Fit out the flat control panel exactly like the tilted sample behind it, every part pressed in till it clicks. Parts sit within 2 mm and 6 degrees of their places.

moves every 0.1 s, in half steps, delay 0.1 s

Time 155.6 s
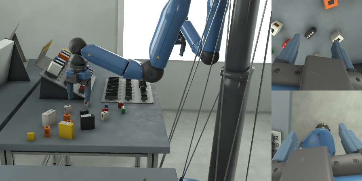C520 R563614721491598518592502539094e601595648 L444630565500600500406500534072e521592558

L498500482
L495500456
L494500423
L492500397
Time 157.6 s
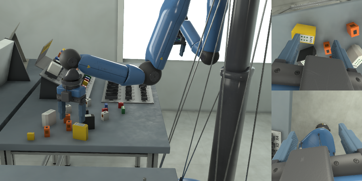C520 R563614721491598518592502539094e601595648 L447631515500600500405500533072e518591545

L534546496
L510542500500500500460
L500526500500500500460
L500508498500500500460
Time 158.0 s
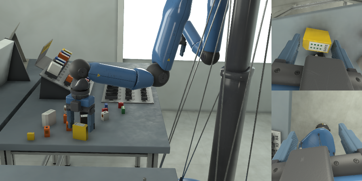C520 R564614721491598518592502539094e601595648 L453640515500600500405500532068e526593548

L500498498500500500460
L500498500500500500460
L500498500500500500490
L500494500500500500490
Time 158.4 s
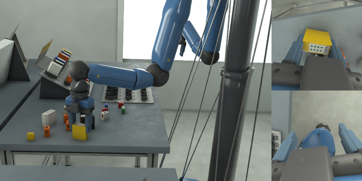C520 R564614721491598518592502539094e601595648 L453640515500600500405500532055e525593547

L500472500500500500490
L501444504498502500500
L504416517494508510500
L511406538492516518500
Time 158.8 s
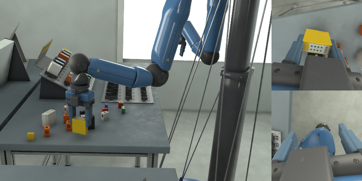C520 R563614721491598518592502539094e601595648 L453632515498600499406499533055e525593547

L516436574494532516500
L517478605496548507500
L515498620498556500500
L513502620500556500500
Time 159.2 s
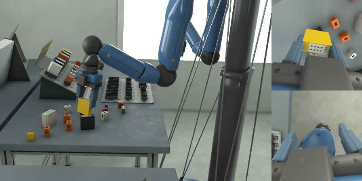C520 R564614721491598518592502539094e601595648 L457621533488599496419492558055e533594553

L513502620500556500500
L514502618500556500500
L515502620500556500500
L515502620500556498500
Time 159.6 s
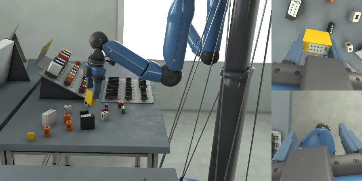C520 R563614721491598518592502539094e601595648 L459621559487599500450493586055e540595556

L515504620498558499500
L513506620500558498500
L513506620500556498500
L513504620500556498500
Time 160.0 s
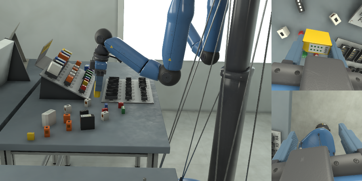C520 R564615721491598518592502539094e601595648 L462621585489599503490496599055e538595557

L513504622497556497500
L511504623497556497500
L511506623497556495500
L511506623494556493500
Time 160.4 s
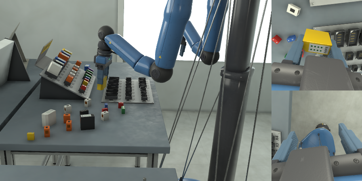C520 R564614721491598518592502539094e601595648 L465622611493600504531498595055e531594564

L512506625494558491500
L512506625494558491500
L513506622495556495500
L513504622500556498500
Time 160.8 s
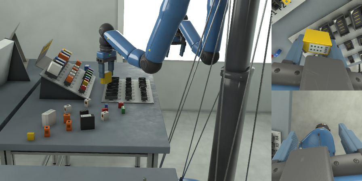C520 R563614721491598518592502539094e601595648 L468624638500600500568500574055e521589579

L515502622502556500500
L515502622502556500500
L515504622502556501500
L513504620502556501500
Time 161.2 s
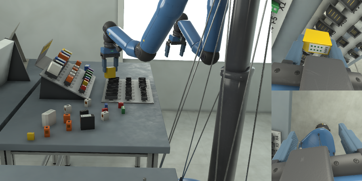C520 R564614721491598518592502539094e601595648 L471625664500600499592500539055e515580597

L511508606500550500500
L511512588500540500500
L508520558502526500500
L505524530502516500500
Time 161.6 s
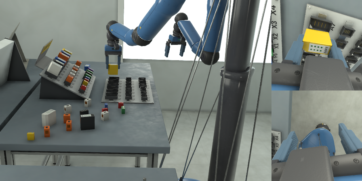C520 R563615721491598518592502539094e601595648 L473627685500600499600500507055e511566614

L503516512
hold
hold
L500500500
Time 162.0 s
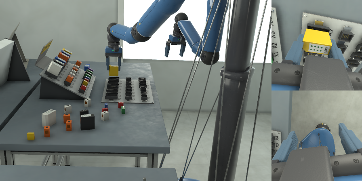C520 R563614721491598518592502539094e601595648 L474630688500600500600500502055e511562618

hold
L500500500
L501508498
L503518497
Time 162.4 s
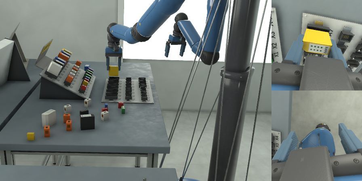C520 R564615721491598518592502539094e601595648 L473631688500600500600500502055e511562618

L504518499
L502512501
L502512500
L500516500
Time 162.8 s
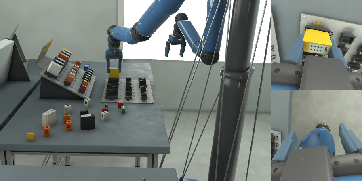C520 R564614721491598518592502539094e601595648 L474634688500600500600500502055e511561618

L500520500
L500524500
L500524498
L500518498500500500500
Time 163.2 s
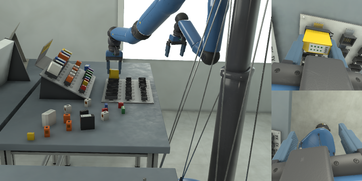C520 R564614720490598518592502539094e601595648 L474636688500600500600500502055e510560619

hold
hold
L500508500500500500510
L500502500500500500513
L500500500
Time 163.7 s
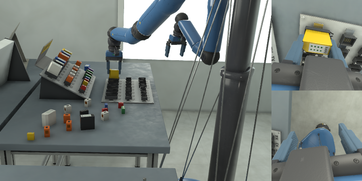C520 R564614720491598518592502539094e601595648 L474636688500600500600500502055e510560619

hold
hold
L501494498
L500468498
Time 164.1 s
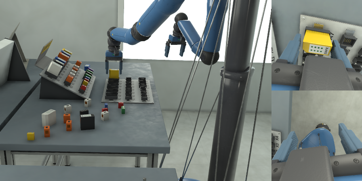C520 R563615721491598518592502539094e601595648 L474636688500600500600500502068e510561619

L498446492500500500504
L494454458500498500500
L491474420500496500500
L488488390500496500500
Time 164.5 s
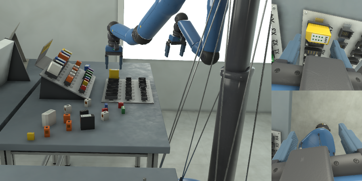C520 R564615721491598518592502539094e601595648 L473627684500600500600500503068e512567614

L486496376500494500500
L487502371498494500500
L487502371498494499500
L485502372498494499500
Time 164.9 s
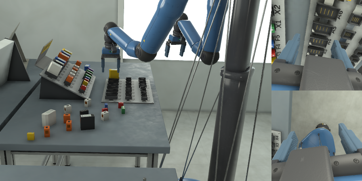C520 R563614721491598518592502539094e601595648 L471626659499600501600501507072e516582594

L485502372498494500500
L485502372500494500500
L485500370500494502500
L485500370501494504500
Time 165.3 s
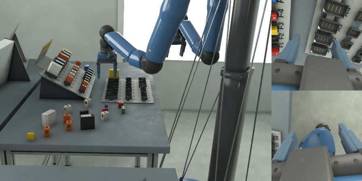C520 R563615721491598518592502539094e601595648 L467626631500600501599500511072e522590577

L485500372501494506500
L485500372501492504500
L485500372499492504500
L485502372497494503500
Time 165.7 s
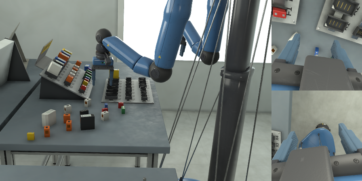C520 R564614721491598518592502539094e601595648 L464626603497600503599503516072e531594563

L485502372497494503500
L485502370497494503500
L485500370496494501500
L485502370496494499500
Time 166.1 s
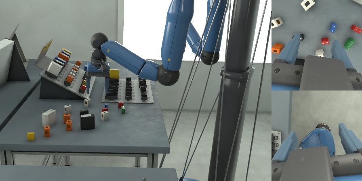C520 R564614721491598518592502539094e601595648 L461626576494600502598505520072e538595557

L483502372496494499500
L485504380496494499500
L489508394497494497500
L491514420499496494500
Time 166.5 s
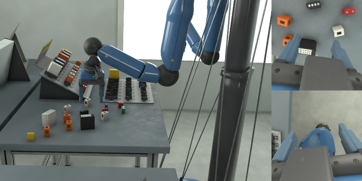C520 R564614721491598518592502539094e601595648 L458626549495600501597505524072e536595555

L494520448498496492500
L495518472499498494500
hold
hold
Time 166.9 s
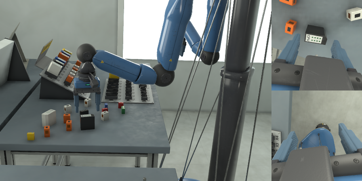C520 R563614721491598518592502539094e601595648 L456630536500600501596500527072e531594553

L502500500
hold
L500506498
L500526498
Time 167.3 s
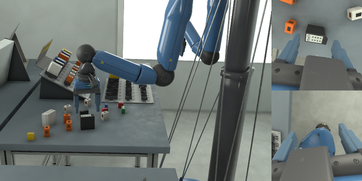C520 R564615721491598518592502539094e601595648 L457630536500600500596500527072e531594553

L501544498
L502546500
L500536500500500500460
L500518500500500500460
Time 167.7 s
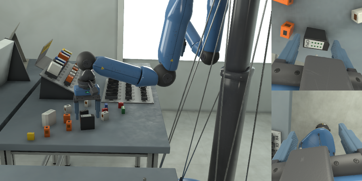C520 R563614721491598518592502539094e601595648 L457638536500600500596500527072e533594553

L500504500500500500460
hold
L500498500500500500460
L500498500500500500490
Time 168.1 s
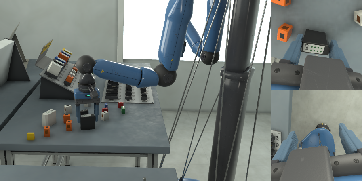C520 R563614721491598518592502539094e601595648 L457640536500600500596500527055e533594553

L500490502500498502490
L502466510500490502490
L507446527500476500500
L511442555499452504500
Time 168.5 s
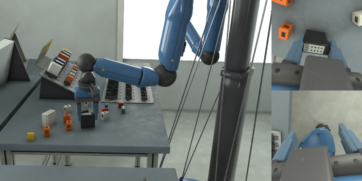C520 R563614721491598518592502539094e601595648 L457637537499600500595500530055e534594554

L517454578501430506500
L522476591503420503500
L521492596504416501500
L519500596506414501500
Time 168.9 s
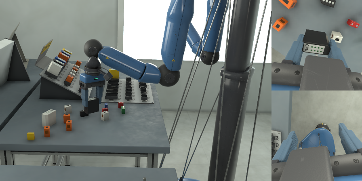C520 R564614721491598518592502539094e601595648 L460628552496600499571503570055e538595556

L519502594506412501500
L519502594506412499500
L519500596508414498500
L519498596506414499500
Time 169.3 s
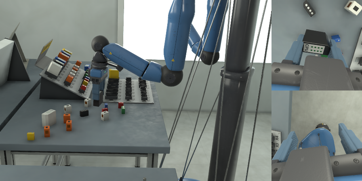C520 R563614721491598518592502539094e601595648 L464628573496600500513501599055e540595556

L519500596506414499500
L517500597506414499500
L517500597505414497500
L517500597505412497500
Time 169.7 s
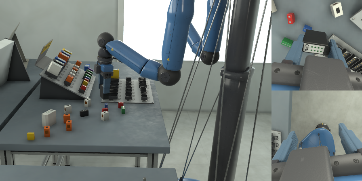C520 R564614721491598518592502539094e601595648 L469628594496600501450498587055e538595559

L518500599503410497500
L518502599501412496500
L516504591501418496500
L515508579499430496500
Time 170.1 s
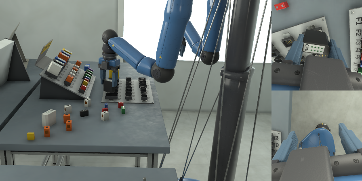C520 R563614721491598518592502539094e601595648 L473628615498600500407498537055e532594566

L511518555500452498500
L506522532502472500500
L503514512
hold
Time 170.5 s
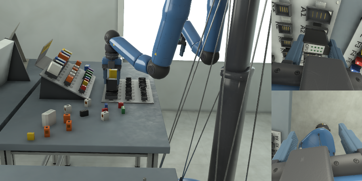C520 R563615721491598518592502539094e601595648 L475632628500600500400500499055e528592572

L500500498500500500500
hold
hold
L502504501
